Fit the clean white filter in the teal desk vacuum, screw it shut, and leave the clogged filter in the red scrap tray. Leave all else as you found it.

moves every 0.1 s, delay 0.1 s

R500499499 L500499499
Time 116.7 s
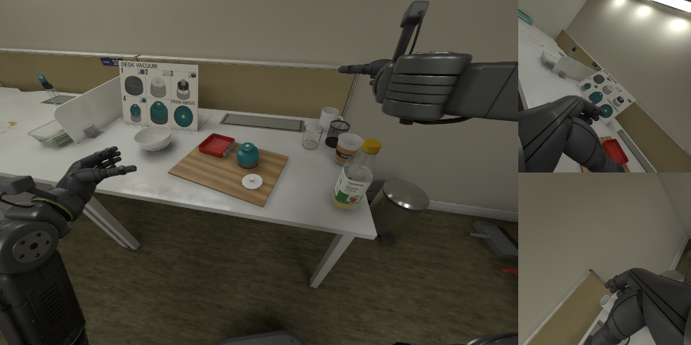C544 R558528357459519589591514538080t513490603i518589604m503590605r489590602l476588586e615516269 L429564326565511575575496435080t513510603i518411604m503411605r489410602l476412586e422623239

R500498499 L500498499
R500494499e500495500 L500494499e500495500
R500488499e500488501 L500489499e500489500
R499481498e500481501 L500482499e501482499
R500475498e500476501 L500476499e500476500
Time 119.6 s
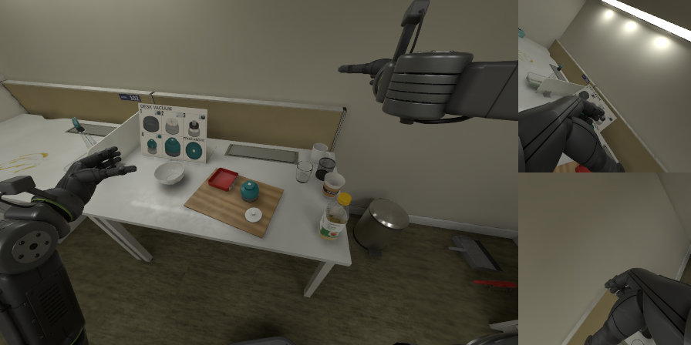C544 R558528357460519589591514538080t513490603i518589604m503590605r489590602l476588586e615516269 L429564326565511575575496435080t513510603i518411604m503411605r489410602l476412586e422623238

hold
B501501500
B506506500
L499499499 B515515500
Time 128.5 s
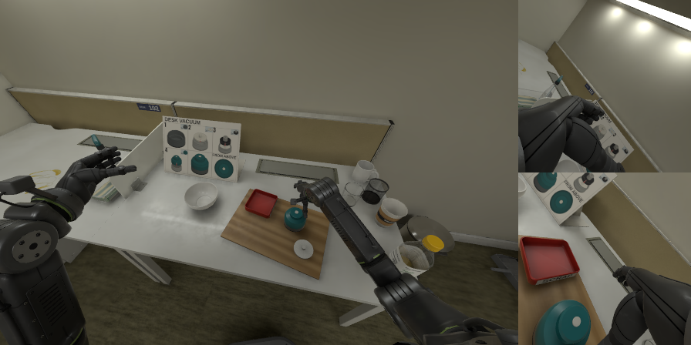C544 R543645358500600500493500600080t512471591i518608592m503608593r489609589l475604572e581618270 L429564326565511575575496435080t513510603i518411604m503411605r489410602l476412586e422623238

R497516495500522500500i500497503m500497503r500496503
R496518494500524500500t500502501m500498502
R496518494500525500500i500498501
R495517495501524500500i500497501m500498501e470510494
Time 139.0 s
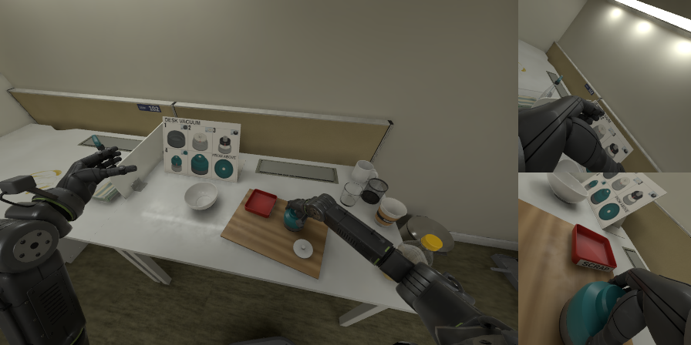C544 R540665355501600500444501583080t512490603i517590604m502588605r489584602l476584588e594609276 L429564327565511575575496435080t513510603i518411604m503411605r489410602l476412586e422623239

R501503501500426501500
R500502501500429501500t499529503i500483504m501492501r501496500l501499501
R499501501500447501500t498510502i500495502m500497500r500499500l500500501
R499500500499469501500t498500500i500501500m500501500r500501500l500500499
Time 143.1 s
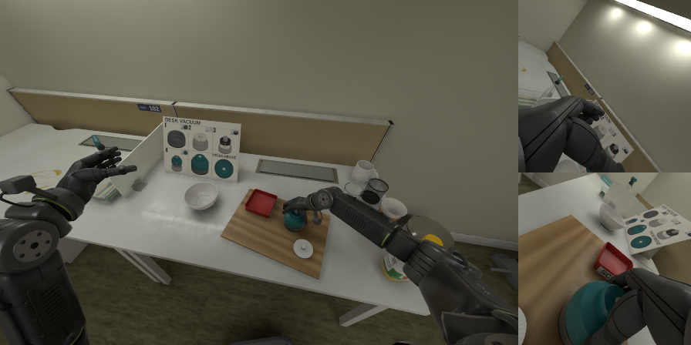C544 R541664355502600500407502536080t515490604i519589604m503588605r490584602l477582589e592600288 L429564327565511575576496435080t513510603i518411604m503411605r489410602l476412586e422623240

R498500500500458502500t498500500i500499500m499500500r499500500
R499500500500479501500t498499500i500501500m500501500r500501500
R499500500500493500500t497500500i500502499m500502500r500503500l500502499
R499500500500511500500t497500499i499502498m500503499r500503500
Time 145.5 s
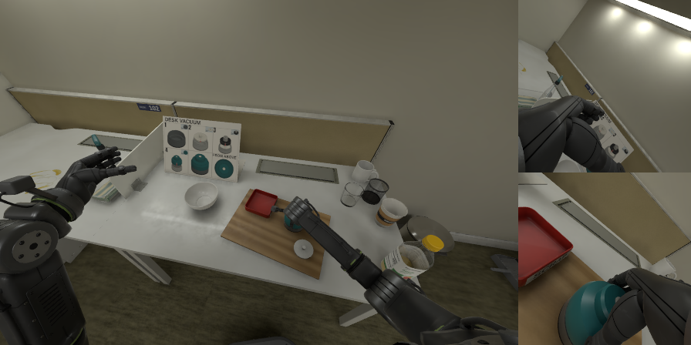C544 R541664355500600500541500591080t513491604i518589604m503588605r489585602l476584588e578618273 L429564326565511575575496435080t513510603i518411604m503411605r489410602l476412586e423623239

R501503499500433500500m501484500
R501503499500427500500t500543501m501485500
R501503499500427501500
R502503499500429501500
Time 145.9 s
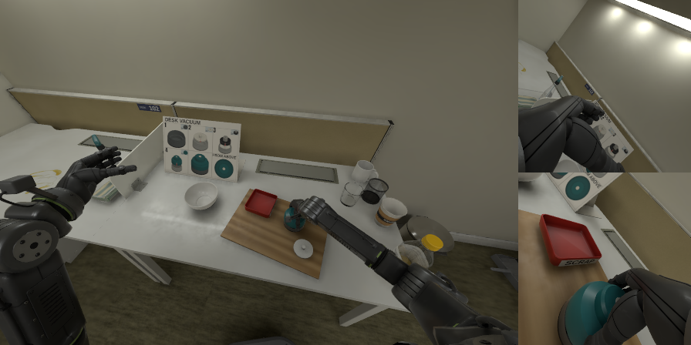C544 R540664355501600499477501597080t513490603i517588604m502587605r489583602l476581589e592610275 L429564327565511575575496435080t513510603i518411604m503411605r489410602l476412586e422623239

R503503500500431501500
R502503501500431501500
R501503501500429501500
R500502500500431502500t497543501r501495501
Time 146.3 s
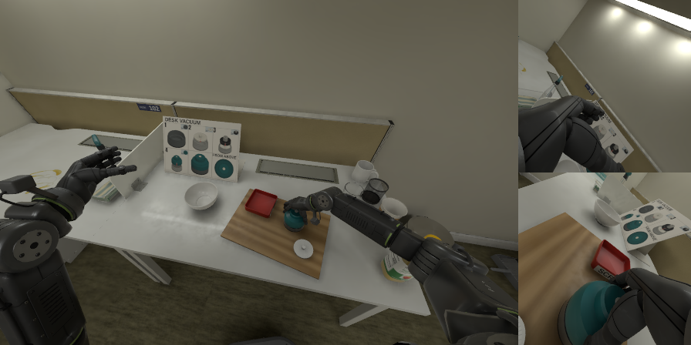C544 R541664355502600499410502543080t515490603i518589604m503587605r489583602l476581589e595598287 L429564327565511575576496435080t513510603i518411604m503411605r489410602l476412586e423623239

R500500500500449502500
R499496500500471502500t494543501
R500488500500488501500
R500482499
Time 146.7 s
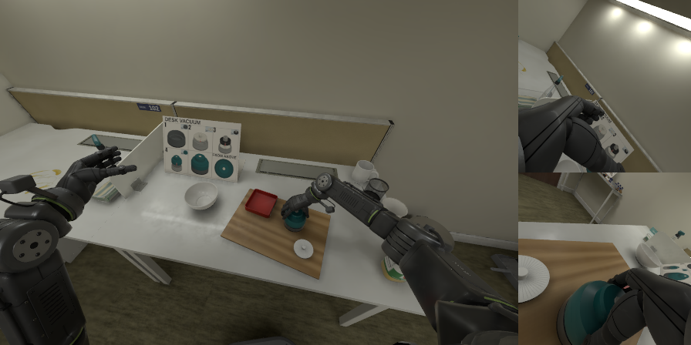C544 R541663355500600500400500492080t515490603i518588604m503587605r489583603l476581589e587597293 L429564327565511575576496435080t513510603i518411604m503411605r489410602l476412586e423623239

R501482498
R500489498
Rt502542502i499478504r502495501
hold
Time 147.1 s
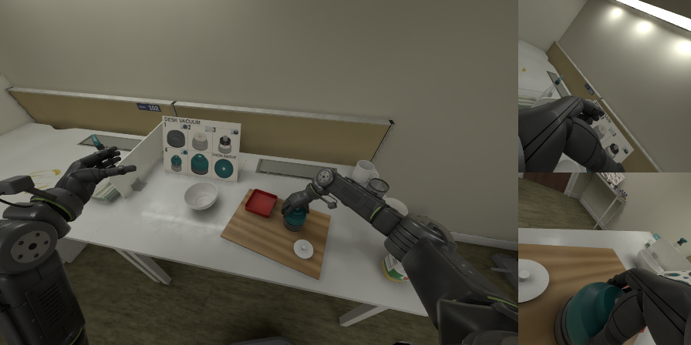C544 R541659354500600500401500489080t509490603i518588605m503588605r489584602l476581589e589595293 L429564326565511575575496435080t513510603i518411604m503411605r489410602l476412586e422623239

hold
R500498499
R500491499t503542502r501495501
R500482499
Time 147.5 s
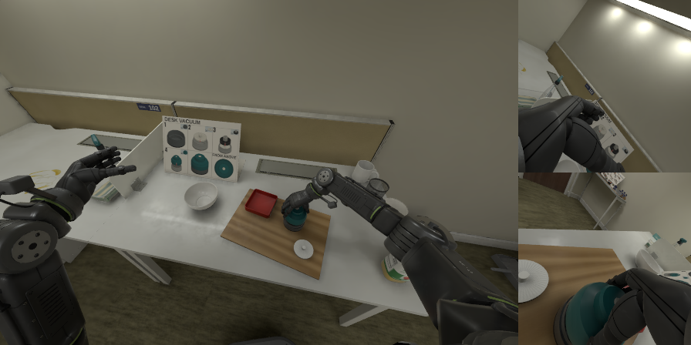C544 R541658354500600500401500489080t510490603i519588605m503587605r490584603l476581589e589595293 L429564326565511575575496435080t513510603i518411604m503411605r489410602l476412586e422623238

R500474499
R497471497t503543502i498478504
R486476491500504500500
R472483483500508500500
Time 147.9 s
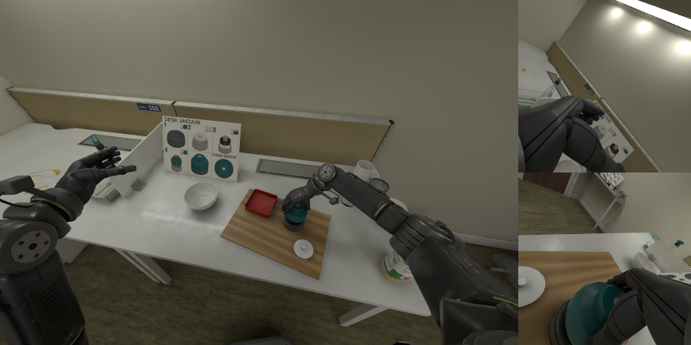C544 R541652354500600500401500489080t511490603i519588605m503587605r490584603l476581589e591593293 L429564326565511575575496435080t513510603i518411604m503411605r489410602l476412586e422623238

R459489475499513500500e508502492
R451491470499515500500
R448495469500516501500
R451501471500515501500
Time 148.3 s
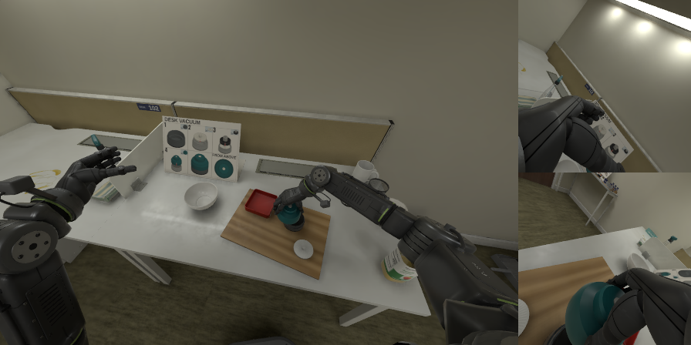C544 R528647347501600500400501503080t512490603i519589604m503587605r490584603l476581589e594594290 L429564326565511575575496435080t513510603i518411604m503411605r489410602l476412586e422623238

R464515478500511501500
R478528486
R490539493500503501500
R497543497
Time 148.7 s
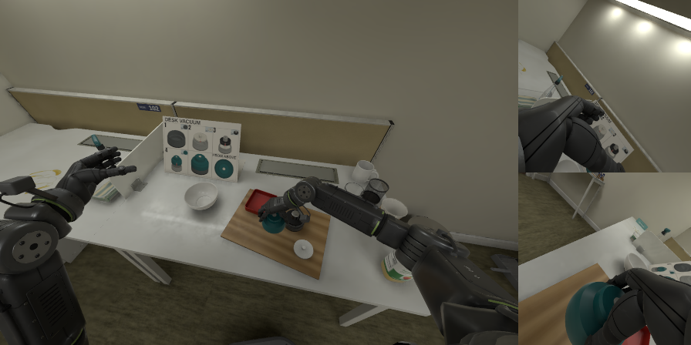C544 R517651341501600500401501514080t512490603i519589604m503587605r490584603l476581589e593598289 L429564326565511575575496435080t513510603i518411604m503411605r489410602l476412586e423623238

R500544498t502542502i498477504r500496500
R500540498
R500532498
R500523499
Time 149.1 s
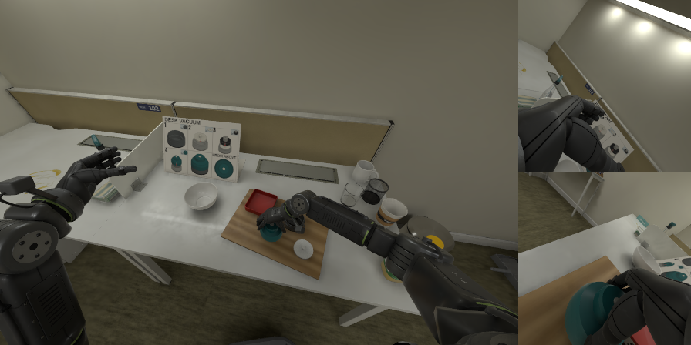C544 R516665340500600499401500516080t513490603i518588605m503587605r489584602l476581589e588603287 L429564326565511575575496435080t513510603i518411604m503411605r489410602l476412586e423623238

R501513499r501495501
hold
hold
hold
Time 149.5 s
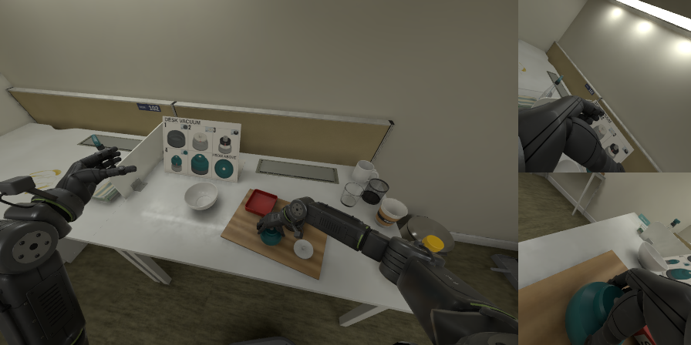C544 R516671340500600500401500516080t513490603i518588605m503587605r489583603l476581589e586605286 L429564326565511575575496435080t513510603i518411604m503411605r489410602l476412586e423623238

R500499499500499500500t500531504i499483504m501489501r501497500l501499501
Rt500510503i499494502m500496501r500499500l500500501
Rt500499500i500501500m500501500r500501500l500501500
R500498500m500502500r500502500
R500490499t500499499i500502499r500502500l500503499
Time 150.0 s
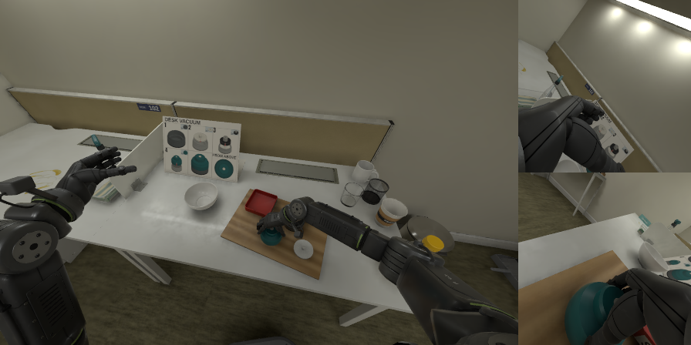C544 R516671340500600500401500515080t513487602i518589604m503588605r489584603l477581589e586605286 L429564326565511575575496435080t513510603i518411604m503411605r489410602l476412586e423623238

R500481499t500498499i500503498m500503499r500503500l500503498
R501472499t500495497i500507496m500507496r500508498l500505497
R501466499500501500500t500490494i500508495m500511493r500513494l500509494
R501464499t497488492i500515490m500511493r501515492l499516488e513486506
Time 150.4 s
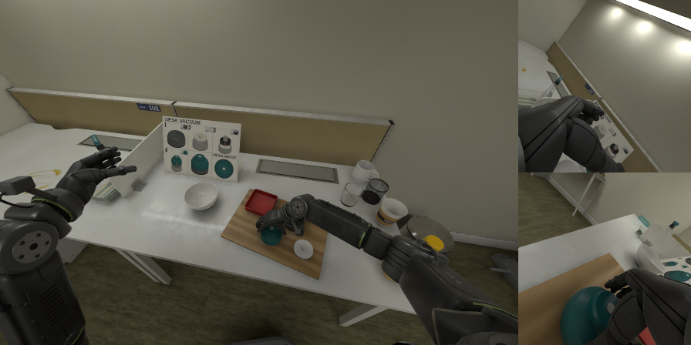C544 R516667340500600500401500515080t513485601i518590604m503592604r489588602l477582589e587604286 L429564326565511575575496435080t513510603i518411604m503411605r489410602l476412586e423623238

R501464500501501500500t499492494i500513491m501511493l498518486
R509466504503502499500r500508494
R518471510507505498500t501498499
R531480516511509497500r500503498
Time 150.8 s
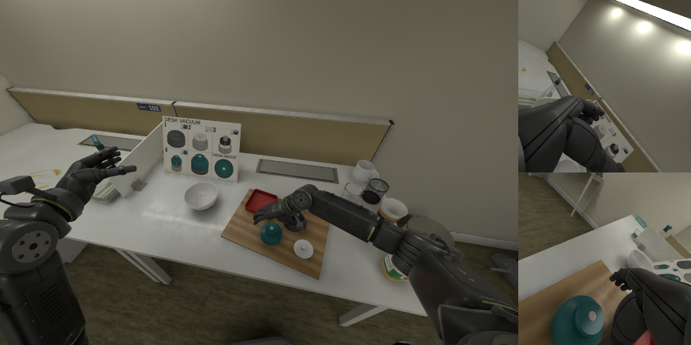C544 R517654341500600502401500517080t512474594i518604595m504606595r489604593l475601575e594598288 L429564326566511575575496435080t513510603i518411604m503411605r489410602l476412586e423623238

R540491521515511496500
R545499524517513495500
R545502525517513495500
R540502522515511496500
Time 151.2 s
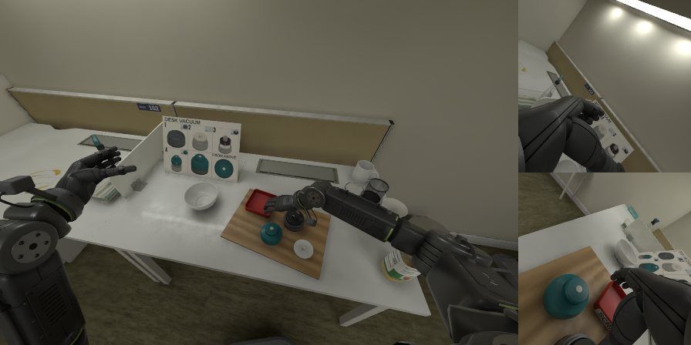C544 R528650347505599515404501527080t512473594i518605594m504606595r489606592l475602574e600595284 L429564326566511575575496435080t513510603i518411604m503411605r489410602l476412586e422623238

R531501517512509496500
R519501510508506498500
hold
hold
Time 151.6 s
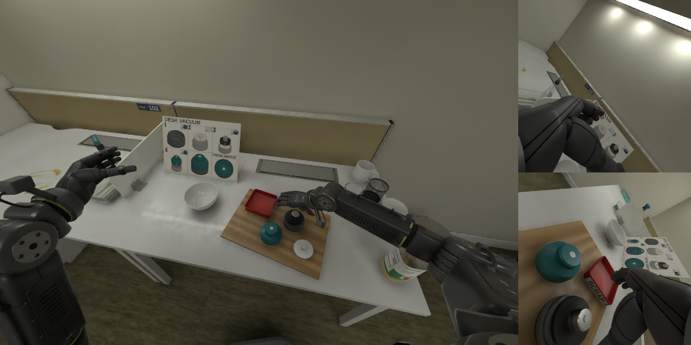C544 R540651355512595529408500538080t512473594i518605594m504606595r490606592l475602573e605595280 L429564326565511575575496435080t513510603i518411604m503411605r489410602l476412586e422623238

hold
R500499499
hold
Rt500501500m500498501
Rt500504503i498496504m499484504r500493503l500498502
Rt502509506i496490507m500453498r500465506l501484511
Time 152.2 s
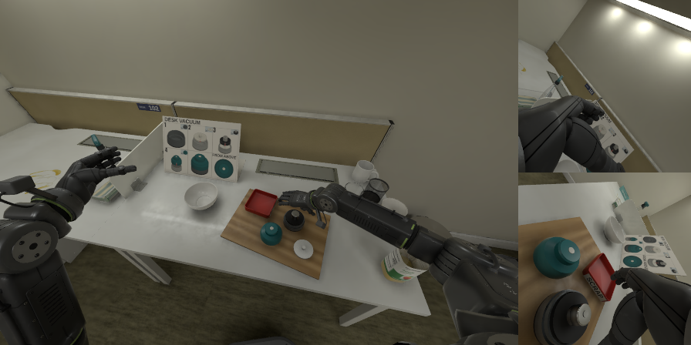C544 R540651355512595530408500539080t512474594i517604595m503602596r490605593l475602574e605595280 L429564326565511575575496435080t513510603i518411604m503411605r489410602l476412586e422623238

Rt502513508i496486508m501440480r501435486l504450512
Rt501512507i497488506m502451468r502439466l507436488
Rt501508504r501465460l505451466
Rt499504502m501493487l503480466
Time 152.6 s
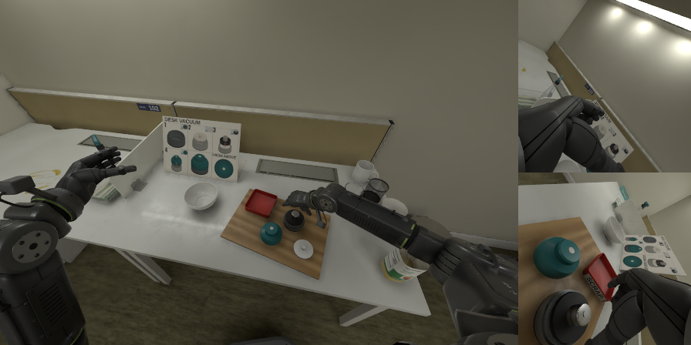C544 R540651355512595530408500539066t514487602i513591603m505541574r491537573l480542578e605595280 L429564326565511575575496435080t513510603i518411604m503411605r489410602l476412586e422623238

Rm500498494l501497482
Rm500499495r501500497
R500500499t499506502i500489502
R500502499t500511502i500483502l500500499
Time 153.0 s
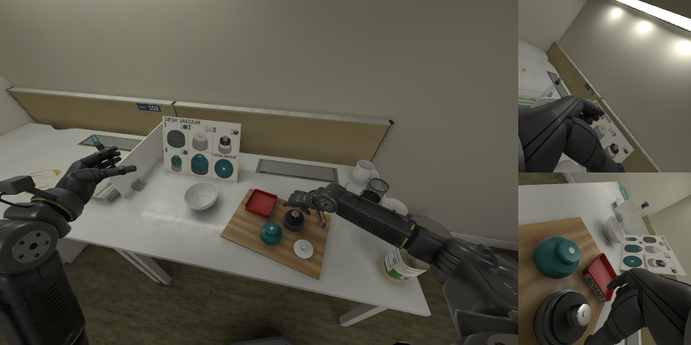C544 R540651355512595530408500539061t513489603i513589604m505537564r492534556l482533551e605595280 L429564326565511575575496435080t513510603i518411604m503411605r489410602l476412586e422623238

R500505499t500513501i500484501r500500499
R500507499500500499500t500511500i500488500
R500508499t500509499i500490500
R500508499t500510500i500495500
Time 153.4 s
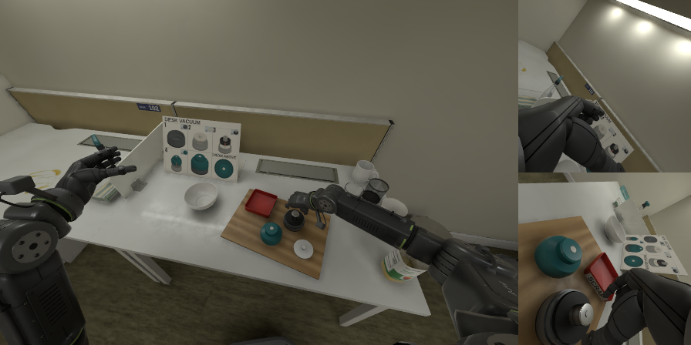C544 R540653355513595529408500539035t513505605i513568605m505537562r492534555l482533550e604595280 L429564326565511575575496435080t513510603i518411604m503411605r489410602l476412586e422623238

R500507499t500506500
R500507499t500505500i500494499m500500499
R500506499t499500500i500498500m501500500
R500507499t500504500m500500501
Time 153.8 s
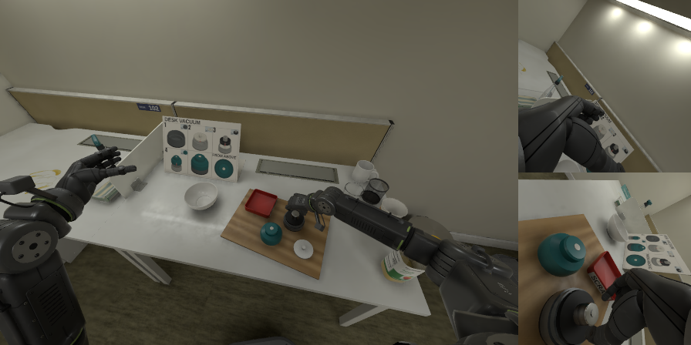C544 R540656355513595529408500539025t513512605i513562605m505537562r492534555l482533550e603596280 L429564326565511575575496435080t513510603i518411604m503411605r489410602l476412586e422623238

R500506499t500506499i500495499m499500500
R500507499t501514498i501486498m500500498r500500498l500500498
R500507499t500503500i500496500m500500499r499500500l501500500
R500509499t500498501i500503501m500500501r500500501
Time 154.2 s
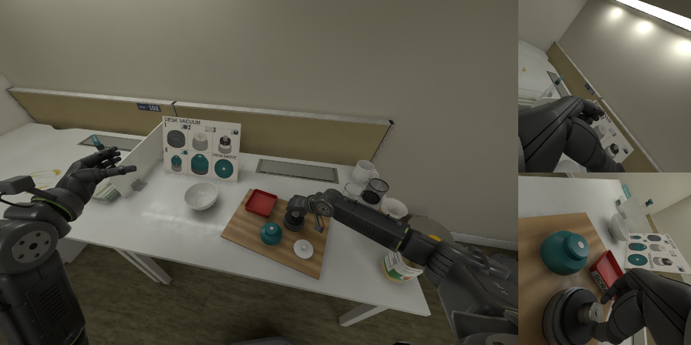C544 R540658355513595530408500539016t513518604i513557605m505536561r492534554l482533549e603597280 L429564326565511575575496435080t513510603i518411604m503411605r489410602l476412586e422623239

R500509499500499500500t500506499i500496499m500500501r500501500
R500506499t501516496i502485496m500500498r500500498l500500498
Rt502522494i503480494
Rm500500497r500500498
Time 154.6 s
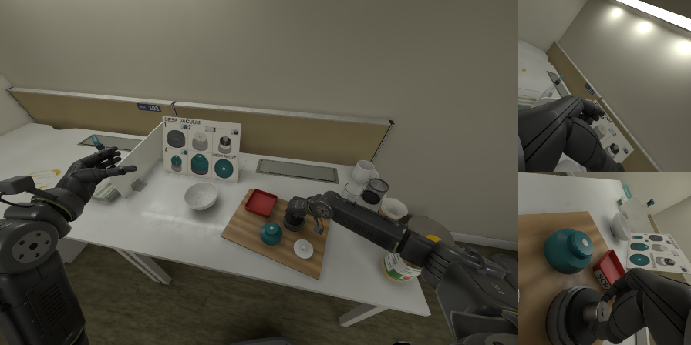C544 R540660355513595530408500538015t513519604i513557605m505536561r492534554l482533549e602598280 L429564326565511575575496435080t513510603i518411604m503411605r489410602l476412586e422623238

Ri502481494m500500497r500500498l501500498
Rr500500498
Rm500500497r500500498l501500498
Rr500500498l500500498
hold
R501498500m500500498r500500498l500500498
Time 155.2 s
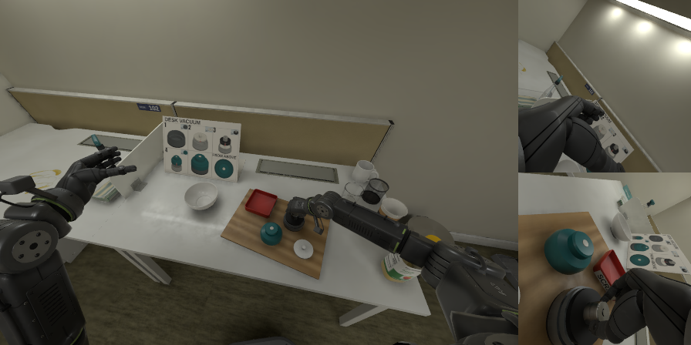C544 R540660355513595530407500538014t512520604i513557605m505536556r492533550l482533545e602598280 L429564326565511575575496435080t513510603i518411604m503411605r489410602l476412586e422623239

R501494500
R501482500
R503472499500501500500t502514497i501487497m500501498r500501499l500501499
R515474496500504500500t501508498i500492498
R532483492500508500500r500501499
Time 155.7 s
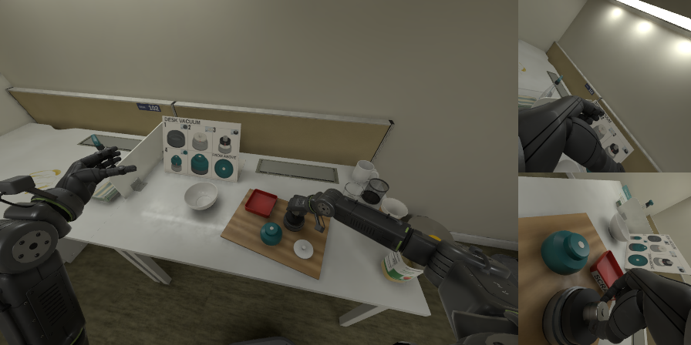C544 R540656355513595530408500538015t513520604i513557605m505537554r492534549l482533544e603596280 L429564326565511575575496435080t513510603i518411604m503411605r489410602l476412586e422623238

R547492489500512500500t501510498i502489497l500501499
R555497488500514500500t501513497i502487496r499501499
R551509489500513500500t501515497i502486496
R540521491500510500500t501518496i502484495r500501499
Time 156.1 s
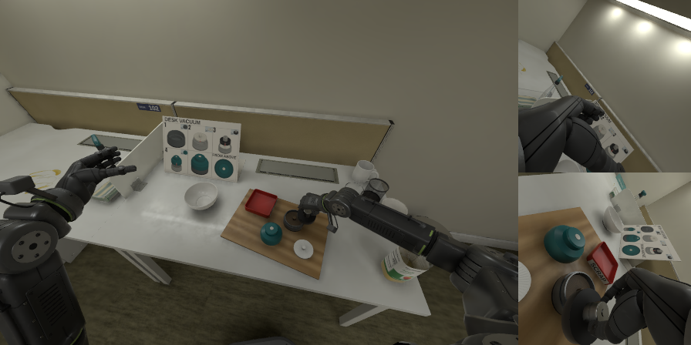C544 R553652352516595528412500548016t513519604i513557605m505537553r492535548l482535543e612591274 L429564326566511575575496434080t513510603i518411604m503411605r489410602l476412586e422623238

R524531495500506500500t501520495i503482495r500501499
R512535497t501520494i503481494
R503531498
R500523498
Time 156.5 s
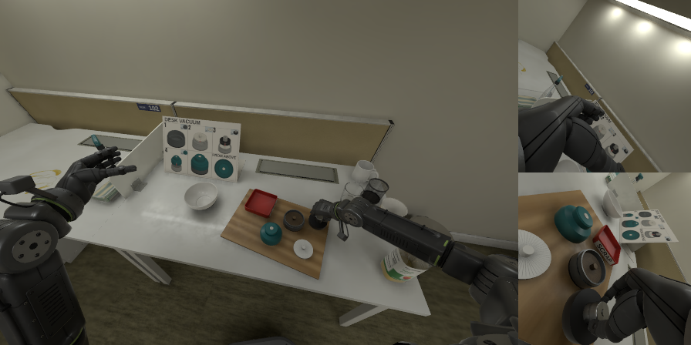C544 R564662350518595526417500556015t513520604i512557605m505537553r492536547l482535542e613593269 L429564326565511575575496435080t513510603i518411604m503411605r489410602l476412586e422623239

R499513499
R500505499501499499500t501515496i503485495
Rt500505499i501495499
R500501499500500500500t501499500i500501500
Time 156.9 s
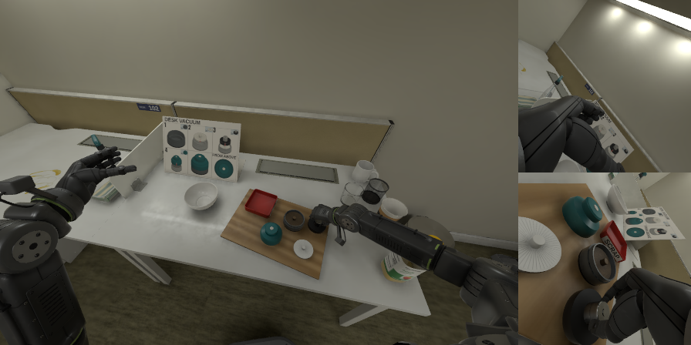C544 R564666350518595527417500556015t513520604i512557605m505537553r492536547l482535542e612594270 L429564326565511575575496435080t513510603i518411604m503411605r489410602l476412586e422623239

R500501499500501500500
Rt501498500i500502500
Rt500498500i500502500
Rt500494500i500506500m500500502r500499501l500500501
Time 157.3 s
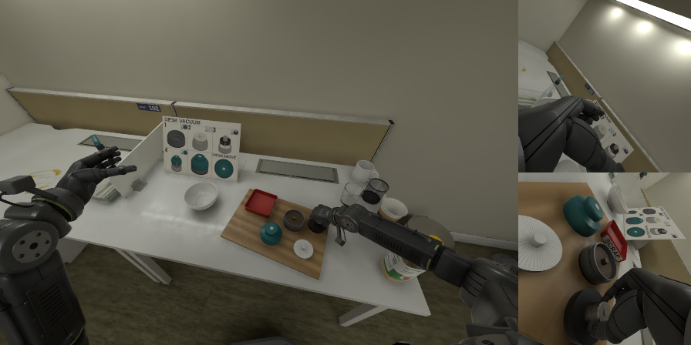C544 R564667350519595527417500556018t514518604i512559605m505537553r492536547l482535542e612594269 L429564326565511575575496435080t513510603i518411604m503411605r489410602l476412586e422623239

Rt499493500i500507500m500499505r500498503l500499503
Ri500506500m500500505r500499505l500498505
Rm500500505l500499503
Rt500499500m500500505r500500502
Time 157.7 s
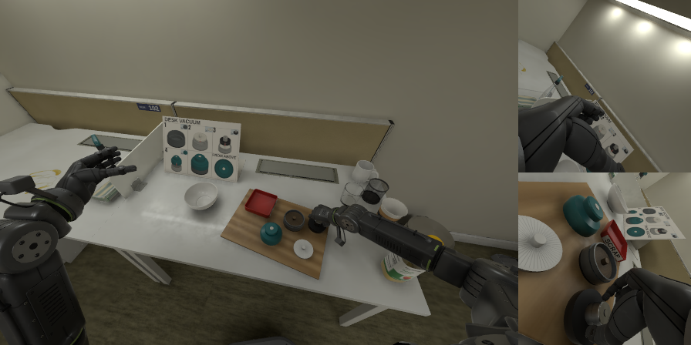C544 R564667350519595527417500556027t513512604i512566605m505537557r492534550l482534545e612595269 L429564326565511575575496435080t513510603i518411604m503411605r489410602l476412586e422623239

R499496499r500500502l501500501
R499490499
R500483499m500500501r500500502l500500501
R500478499m500500501r500500502l500500501
